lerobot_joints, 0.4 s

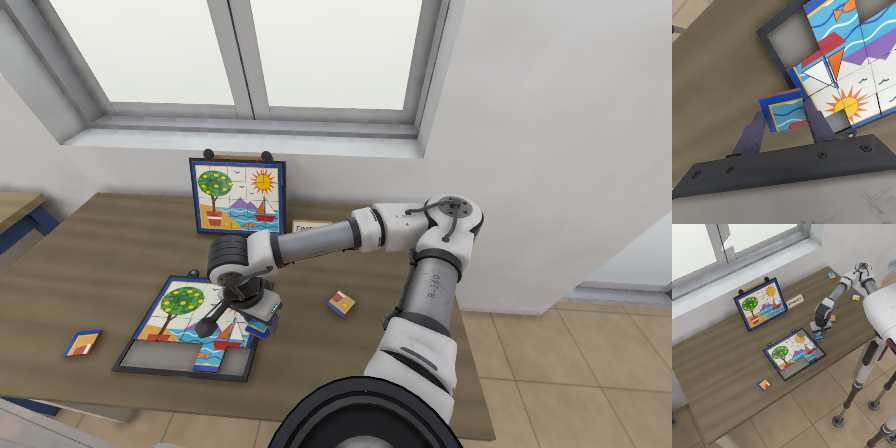R joints 19 90 -93 139 -93 88 -52, 443 244 78, 1 0 -100, 14 99 0, 54. Torso joints 636. Base. Camera 248 21 629, 68 18 -71, 26 -97 0
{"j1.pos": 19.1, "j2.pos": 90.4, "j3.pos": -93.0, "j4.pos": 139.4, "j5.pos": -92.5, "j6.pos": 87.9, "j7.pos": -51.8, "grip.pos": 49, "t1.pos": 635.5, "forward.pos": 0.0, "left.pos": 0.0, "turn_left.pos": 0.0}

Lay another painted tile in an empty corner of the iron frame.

{"j1.pos": 6.1, "j2.pos": 85.6, "j3.pos": -98.6, "j4.pos": 140.0, "j5.pos": -100.0, "j6.pos": 87.6, "j7.pos": -54.4, "grip.pos": 41, "t1.pos": 644.9, "forward.pos": 0.0, "left.pos": 0.0, "turn_left.pos": 0.0}
